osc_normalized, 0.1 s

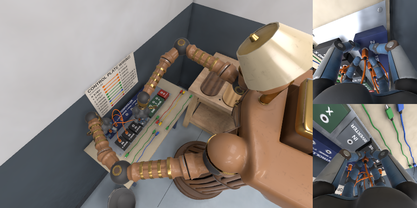R 634 107 128, 14 16 -98, -5 99 15, 9, tips 0 -14 178, 15 0 178, 0 14 178, -13 0 178. L 802 286 73, -7 -15 -99, 92 37 -12, 43, tips 0 31 179, 32 0 179, 0 -32 179, -31 0 179. Base. Camera 230 510 1221, 28 -46 -84, -86 -50 -1

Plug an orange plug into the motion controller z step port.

[0.000, 0.000, 0.000, 0.000, 0.000, 0.000, 1.00, 0.000, 0.000, 0.000, 0.000, 0.000, 0.000, 0.000, 0.000, 0.000, 0.000, 0.000, 0.000, 0.000, -0.001, 0.025, 0.000, 0.000, 0.000, 0.55, 0.000, 0.000, 0.000, 0.000, 0.000, 0.000, 0.000, 0.000, 0.000, 0.000, 0.000, 0.000, 0.000, 0.000, 0.000]
